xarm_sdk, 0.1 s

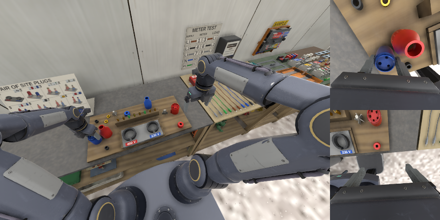R 330 -298 251, 0 0 -100, 0 -100 0, 110. L 449 277 69, 0 0 -100, -49 -87 0, 54. Base. Camera 43 -26 678, 58 -21 -78, -34 -94 0
right.set_servo_cartesian([330.1, -298.4, 250.7, -179.9, 0.1, 0.0])
right.set_gripper_position(850)
left.set_servo_cartesian([448.9, 277.4, 69.5, 179.8, -0.1, -29.7])
left.set_gripper_position(419)
base.move(0.0, 0.0, 0.0)

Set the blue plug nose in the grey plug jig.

right.set_servo_cartesian([330.3, -298.4, 250.6, -179.9, 0.0, 0.0])
left.set_servo_cartesian([448.8, 277.0, 75.4, 180.1, 0.0, -28.6])
left.set_gripper_position(342)
base.move(-0.1, -0.1, 0.0)
